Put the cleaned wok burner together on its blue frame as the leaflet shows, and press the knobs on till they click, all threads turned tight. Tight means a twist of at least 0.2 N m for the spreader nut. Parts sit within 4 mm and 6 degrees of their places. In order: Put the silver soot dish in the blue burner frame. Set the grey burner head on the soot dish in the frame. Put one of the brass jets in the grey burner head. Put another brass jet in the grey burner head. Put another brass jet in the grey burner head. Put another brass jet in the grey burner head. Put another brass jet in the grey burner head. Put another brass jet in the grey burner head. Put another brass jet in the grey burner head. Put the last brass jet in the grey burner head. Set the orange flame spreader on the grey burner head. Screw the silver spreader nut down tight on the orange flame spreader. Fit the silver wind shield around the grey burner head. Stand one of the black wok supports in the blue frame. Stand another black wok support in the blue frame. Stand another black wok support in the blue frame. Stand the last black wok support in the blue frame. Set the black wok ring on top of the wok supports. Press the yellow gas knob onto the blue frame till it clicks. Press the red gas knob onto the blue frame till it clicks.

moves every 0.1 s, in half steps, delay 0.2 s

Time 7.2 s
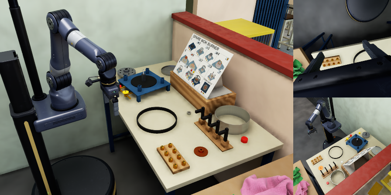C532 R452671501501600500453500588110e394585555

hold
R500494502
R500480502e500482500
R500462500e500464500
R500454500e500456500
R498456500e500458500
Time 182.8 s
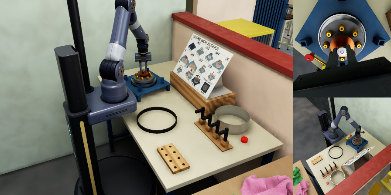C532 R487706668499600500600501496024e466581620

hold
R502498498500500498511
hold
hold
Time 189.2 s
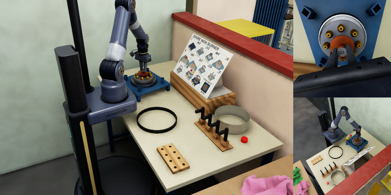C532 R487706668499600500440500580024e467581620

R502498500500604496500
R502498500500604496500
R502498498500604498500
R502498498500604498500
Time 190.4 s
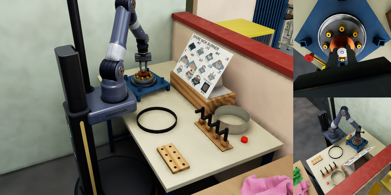C532 R487706668499600500600501492024e467581620

hold
R500498498500500498511
hold
hold
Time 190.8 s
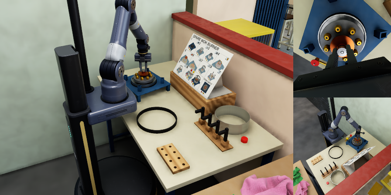C532 R487706668499600500599501487024e466581620

hold
R500498496500496500500
R500498496500478500500
R500500498500454500500
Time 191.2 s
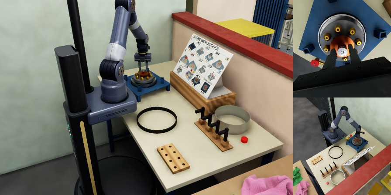C532 R487706668500600500599500488035e466581620

R500500498500428500500
R500498498500408502500
R500498496500398502500
R502498498500396500500
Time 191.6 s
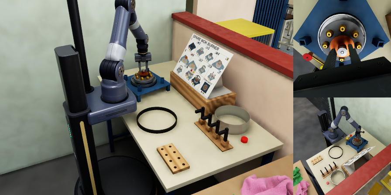C532 R487706668500600500596500529035e466581620

R502498498500396500500
R500500498500396500500
R500500498500394500500
R500498498500396500500
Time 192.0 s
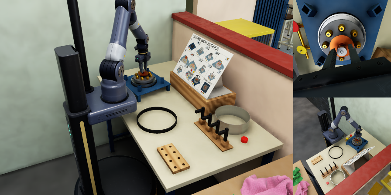C532 R487706668500600500547500588035e466581620

R500498498498398502500
R500498496498396502500
R500500498500394500500
R500500498502394500500
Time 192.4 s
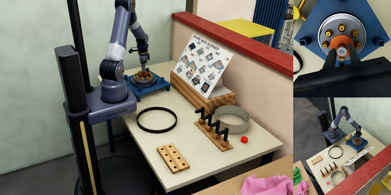C532 R487706668500600499462501593035e466581620

R500498498500394502500
R500498498500396502500
R500498498500398500500
R500500496500398500500
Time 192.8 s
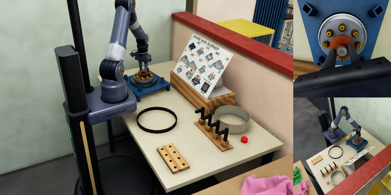C532 R487706668500600500407500537035e466581620

R500498498500396500500
R500498498500394500500
R500498498500396500500
R500500496500398500500
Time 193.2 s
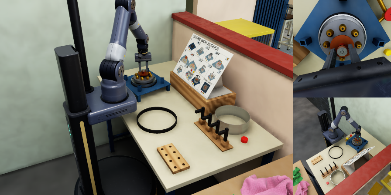C532 R487706668500600500405500470035e466581620

R500500498500396500500
R500498498500396500500
R500498498500396502500
R500498496500398502500
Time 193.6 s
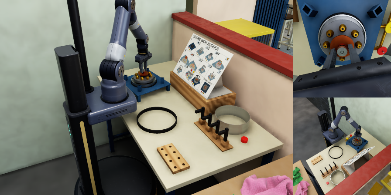C532 R487706668500600500454500411035e466581620

R500500498500396500500
R500500498500400500500
R500498498500418500500
R500498498500442500500
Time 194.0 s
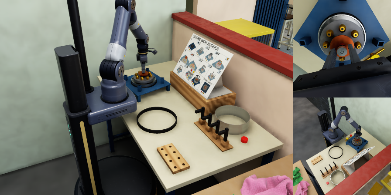C532 R487706668500600500530500405035e466581620

R500498498500468500500
hold
hold
R500500498500502500465
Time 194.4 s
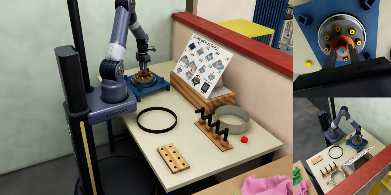C532 R487706668500600500563500422035e466581620

hold
hold
R500498498
R500498498500504500500
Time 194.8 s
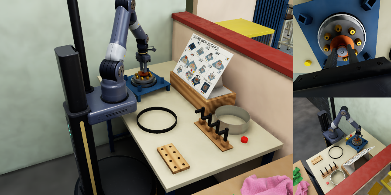C532 R487706668500600500562500422025e466581621

R500498498502522500500
R500498498502544500500
R500498498500572500500
R500498498500592500500
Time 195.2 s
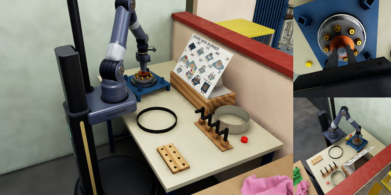C532 R487706668500600500548500412024e466581620

R500498498500602498500
R500498498500604498500
R500498498500604498500
R500498498500606498500
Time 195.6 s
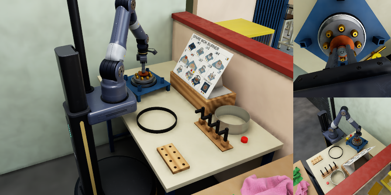C532 R487706668500600500487500401024e466581620

R500498498500604498500
R500498498500604498500
R500498498500604498500
R500498498500604498500
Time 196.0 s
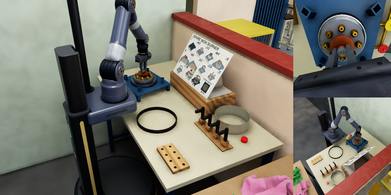C532 R487706668500600500420500440024e466581620

R500498498502604498500
R500498498502604498500
R500498498500604498500
R500498498500604498500
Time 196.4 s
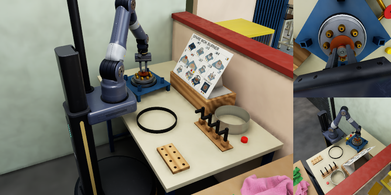C532 R487706668500600500403500524024e466581620

R500498498500606498500
R500498498500604498500
R500498498500606498500
R502498498500604498500
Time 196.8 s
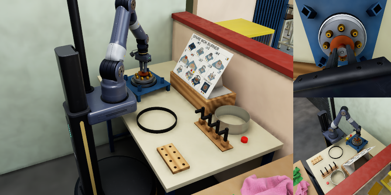C532 R487706668499600500440500580024e467581620

R502498498500604498500
R502498498500604498500
R502498498498604498500
R500498498498604498500
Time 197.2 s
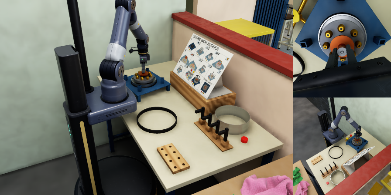C532 R487706668499600500514500599024e467581620

R500498498498604498500
R500498498500606498500
R500498498500606498500
R500498498500600498500
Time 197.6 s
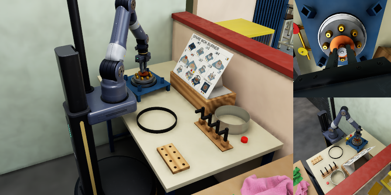C532 R487706668500600500586500551024e466581620

R500498498500582498500
R500498498500558498500
R500498498500532498500
hold
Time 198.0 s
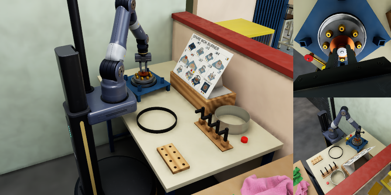C532 R487706668499600500600501497024e467581621

hold
R500498498500500498511
hold
hold
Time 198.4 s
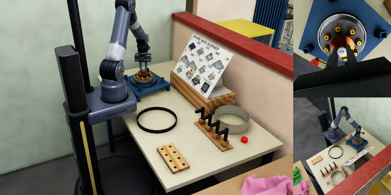C532 R487706668499600500599501488026e466581621

hold
R500498496500496500500
R500498496500478500500
R500500498500456500500
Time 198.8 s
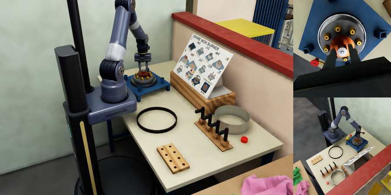C532 R487706668500600500599500488035e466581620

R500500498500428500500
R500498498500406502500
R500498498500398502500
R502498498500396500500
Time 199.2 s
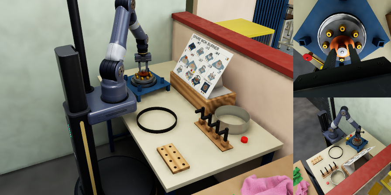C532 R487706668500600500596500529035e466581620

R500500498500394500500
R500500498500396500500
R500498498500396502500
R500498496500396502500
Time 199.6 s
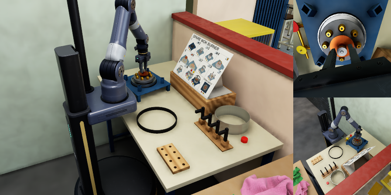C532 R487706668500600500539500592035e466581621

R500498498500398500500
R500498498500396500500
R500498498500396500500
R500500498500396500500
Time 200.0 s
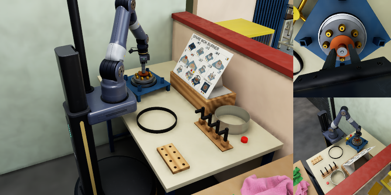C532 R487706668500600500462500593035e466581620

R500500498500394500500
R500500498498398500500
R500498496498398500500
R500498498500396502500
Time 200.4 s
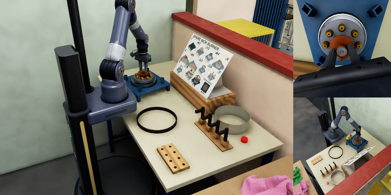C532 R487706668500600500412500547035e466581621

R500498498500396502500
R500500498500398500500
R500500498500398500500
R500498498500396500500
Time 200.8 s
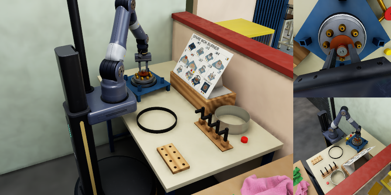C532 R487706668500600500407500462035e466581621

R500498498500396502500
R500498496500398502500
R502498498500398500500
R500498498500396500500
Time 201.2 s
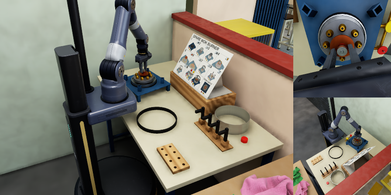C532 R487706668500600500452500412035e466581621

R500500498500396500500
R500500498500400500500
R500498498500416500500
R500498498500442502500
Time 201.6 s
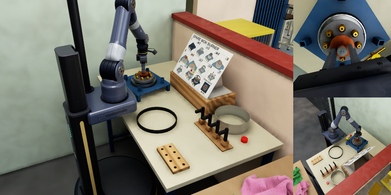C532 R487706668500600500528500404035e466581621

R500498498500470500500
R500500498500490500500
hold
R500498496500500500465
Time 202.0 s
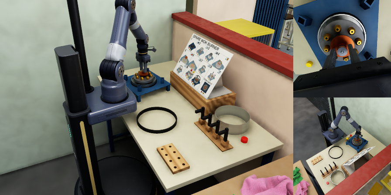C532 R487706668500600500561500420035e466581621

hold
R500498498
hold
R500500498502504500500
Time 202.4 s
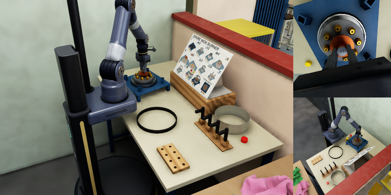C532 R487706668500600500561500421024e466581621

R500500498502522500500
R500500498500544500500
R500500498500570500500
R500500498500590500500
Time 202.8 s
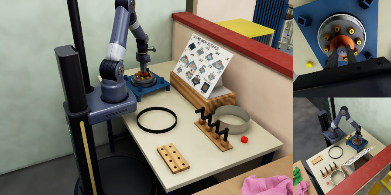C532 R487706668500600500547500412024e466581620

R500500498500598500500
R500500498500602498500
R500500498500600498500
R500500498500602498500
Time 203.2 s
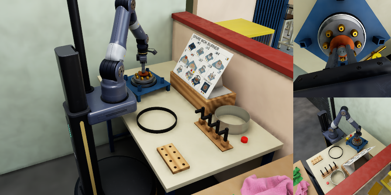C532 R487706668500600500477500403024e466581621

R500500498500602498500
R500500498500602498500
R500500498500600498500
R500500498500600498500
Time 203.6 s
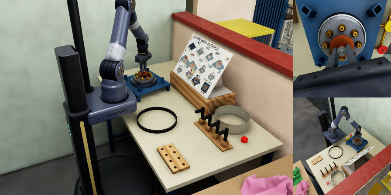C532 R487706668500600500421500438024e466581621

R500500498500600498500
R500500498500602498500
R500500498500602498500
R500500498500600498500
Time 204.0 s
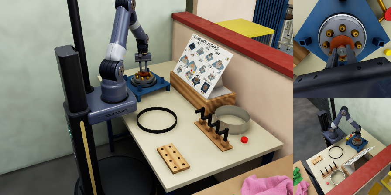C532 R487706668499600500400500509024e466581621

R500500498500600498500
R500500498500602498500
R500500498500602498500
R500500498500602498500
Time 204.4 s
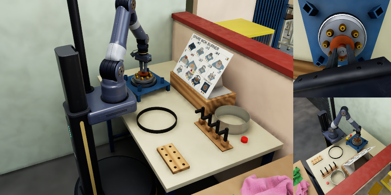C532 R487706668499600500434499575024e467581621

R500500498500602498500
R500500498500598498500
R500500498500584498500
R500500498500562500500
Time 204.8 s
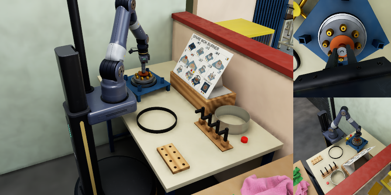C532 R487706668500600500502500600024e466581621

R500500498500536500500
hold
hold
hold
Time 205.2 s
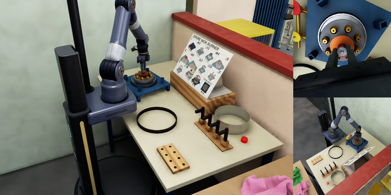C532 R487706668500600500538500593025e466581621

R500498498500504500511
hold
hold
R500500498
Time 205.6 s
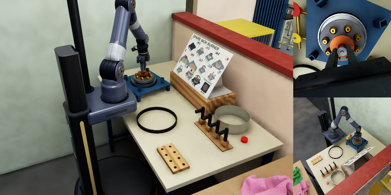C532 R487706668500600500539500592036e466581621

R500500498500500500500
hold
hold
R500478498
R504458494
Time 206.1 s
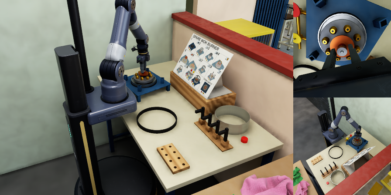C532 R487706668500600500539500592036e466581621

R518444480500492500500
R536446462500482500500
R556464440500472500500
R570484426500466500497
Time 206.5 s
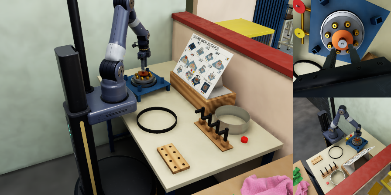C532 R491696664500600500533500594036e465577612

R576498420500464500500
R576506418500464500500
R576512420498464500500
R576512420498462500500
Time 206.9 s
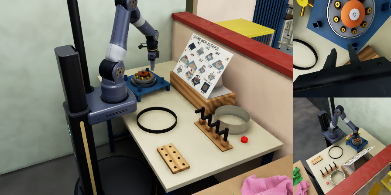C532 R507695648500600501507499600033e471574603

R576512420500462500500
R576512420500464500497
R576514420498464498500
R576514420498462498500
